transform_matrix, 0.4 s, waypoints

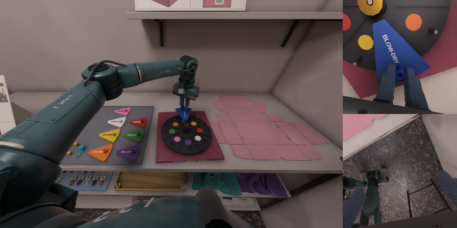R 353 -398 1052, 0 0 -100, 0 -100 0, 110. L 577 87 954, 0 0 -100, 28 96 0, 15. Base. Head 16 40. Camera 111 23 1303, 74 21 -64, 27 -96 0
right matrix: 1.000 -0.001 0.000 0.353 -0.001 -1.000 0.000 -0.398 0.000 0.000 -1.000 1.052; gripper: 0.110
left matrix: -0.959 0.284 -0.003 0.577 0.284 0.959 -0.001 0.087 0.002 -0.001 -1.000 0.954; gripper: 0.015
base: 0.000 0.000 0.000
head: 0.275 0.698

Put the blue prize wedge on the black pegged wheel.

left matrix: -0.960 0.280 0.001 0.577 0.280 0.960 -0.011 0.086 -0.004 -0.010 -1.000 0.949; gripper: 0.000
